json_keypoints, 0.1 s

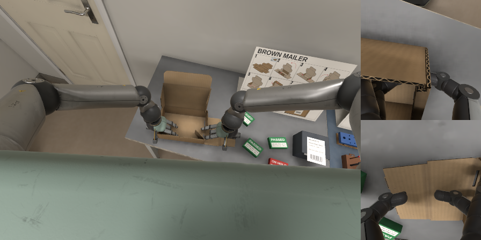R 395 -193 26, 5 -7 -100, 10 99 -7, 40, tips 0 -30 129, 23 97 134, 0 28 130, -23 103 129. L 419 122 12, 8 -4 -100, 2 100 -4, 4, tips 0 11 128, 23 -85 142, 0 -12 129, -23 -80 144. Base. Head 3 66. Camera 114 2 822, 41 2 -91, 5 -100 0
{"right": {"points": [389.5, -184.0, 145.4, 392.4, -222.8, 28.0, 398.4, -163.1, 23.8], "thumb": [0.0, -29.8, 129.0], "index": [23.0, 97.2, 134.0], "middle": [0.0, 28.0, 130.4], "ring": [-23.0, 102.7, 128.8]}, "left": {"points": [409.2, 127.2, 131.1, 418.9, 134.6, 11.1, 418.4, 110.1, 12.0], "thumb": [0.0, 10.6, 128.0], "index": [23.0, -84.8, 141.9], "middle": [0.0, -11.5, 129.2], "ring": [-23.0, -80.3, 144.4]}, "base": [0.0, 0.0, 0.000], "head": [0.054, 1.144]}

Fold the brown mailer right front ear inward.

{"right": {"points": [389.2, -159.0, 139.8, 392.0, -195.8, 21.7, 397.9, -136.0, 18.5], "thumb": [0.0, -29.1, 129.1], "index": [23.0, 101.5, 130.7], "middle": [0.0, 28.3, 130.5], "ring": [-23.0, 102.9, 128.4]}, "left": {"points": [409.1, 126.3, 126.3, 418.6, 132.3, 6.5, 418.2, 112.4, 7.1], "thumb": [0.0, -2.4, 119.0], "index": [23.0, -80.3, 144.2], "middle": [0.0, 7.4, 119.1], "ring": [-23.0, -78.9, 145.1]}, "head": [0.052, 1.141]}
